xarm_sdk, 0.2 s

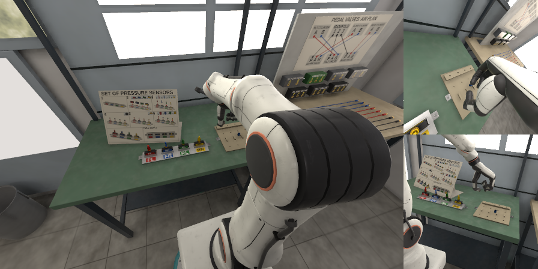R 555 -172 994, -1 1 -100, 49 -87 -1, 9, tips 24 45 155, 25 89 156, 9 62 105, -14 57 94, -30 55 84. Base. Camera 19 132 1492, 68 -21 -70, -30 -95 0
arm.set_servo_cartesian([555.4, -171.8, 994.1, -179.4, 0.2, 29.6])
arm.set_gripper_position(54)
arm.move_thumb(24.0, 45.1, 154.5)
arm.move_index(25.1, 88.7, 156.3)
arm.move_middle(8.8, 61.6, 105.3)
arm.move_ring(-14.2, 57.0, 93.8)
arm.move_little(-30.2, 55.4, 84.4)
base.move(0.0, 0.0, 0.0)

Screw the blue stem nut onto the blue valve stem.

arm.set_servo_cartesian([556.9, -203.5, 973.6, -180.1, -0.4, 38.6])
arm.set_gripper_position(52)
arm.move_thumb(24.0, 45.2, 154.5)
arm.move_index(25.0, 88.3, 156.1)
arm.move_middle(9.2, 61.4, 104.8)
arm.move_ring(-14.6, 57.1, 94.0)
arm.move_little(-29.8, 55.3, 84.5)
base.move(0.0, 0.1, 0.0)
